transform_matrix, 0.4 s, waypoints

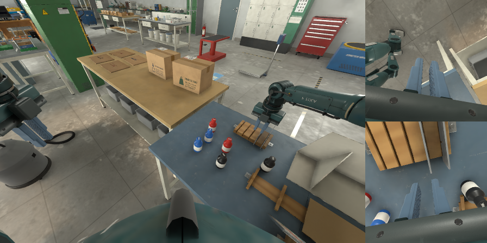R 558 -364 124, 0 -1 -100, -70 -72 0, 20. L 330 350 325, 0 0 -100, 100 0 0, 13. Base. Head 0 43. Camera 112 0 587, 73 0 -68, 0 -100 0
right matrix: 0.718 -0.696 0.001 0.558 -0.696 -0.718 -0.006 -0.364 0.004 0.004 -1.000 0.124; gripper: 0.020
left matrix: 0.004 1.000 0.003 0.330 1.000 -0.004 0.003 0.350 0.003 0.003 -1.000 0.325; gripper: 0.013
base: 0.000 0.000 0.000
head: -0.001 0.749

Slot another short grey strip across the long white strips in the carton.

right matrix: 0.718 -0.696 0.001 0.569 -0.696 -0.718 -0.005 -0.391 0.004 0.003 -1.000 0.091
left matrix: 0.004 1.000 0.003 0.330 1.000 -0.004 0.003 0.349 0.003 0.003 -1.000 0.325
head: 0.001 0.749
